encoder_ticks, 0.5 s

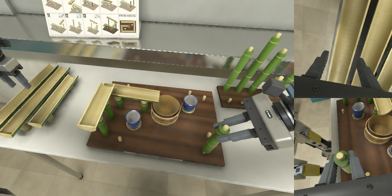R joints 95 79 -115 130 -60 45 -65, 300 -155 171, -5 71 -70, 100 8 0, 24. L joints 87 68 -108 56 -79 72 -14, 443 572 93, 0 0 -100, -1 -100 0, 58. Torso joints 446. Base. Head 8 52. Camera 115 10 513, 62 8 -78, 14 -99 0
3134,2944,739,3523,1368,2564,1310,24,3036,2818,820,2684,1151,2871,1890,58,446,0,0,2048,2136,2634

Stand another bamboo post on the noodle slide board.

3131,2938,740,3521,1369,2563,1308,21,3032,2815,820,2678,1153,2867,1888,58,446,0,0,2048,2135,2633
